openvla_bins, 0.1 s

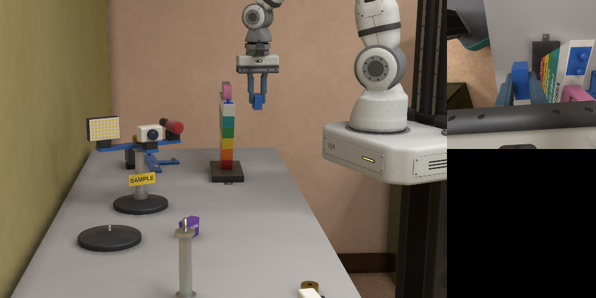R 93 -138 1936, 0 97 23, -99 3 -11, 21. Base. Camera 533, 0 -97 -22

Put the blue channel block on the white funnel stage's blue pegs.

121 118 120 127 131 129 0 128 128 128
